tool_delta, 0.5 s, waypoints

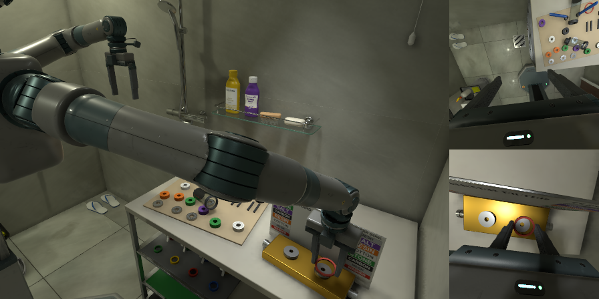R 298 607 539, 9 99 11, 75 1 -66, 57. L -420 233 1082, 0 100 0, 82 0 -57, 128. Base. Camera 678, 0 41 91, 100 -1 0

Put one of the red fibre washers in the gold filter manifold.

R500500503500500500494 L499500500500500500500 B500500500
